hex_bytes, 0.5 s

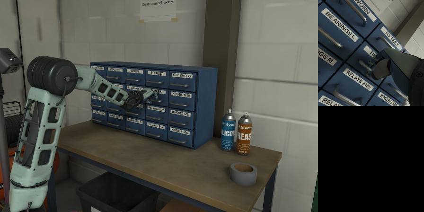R -38 268 1315, 45 62 64, 36 -78 51, 9, tips 13 29 104, 18 49 106, 3 51 105, -11 50 103, -23 48 92. Camera 1363, 0 22 98, 100 -2 0

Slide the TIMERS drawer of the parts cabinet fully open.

800800800800800800FFF83398472E7F674C7A580C7927CE80A7D27E87FC814802
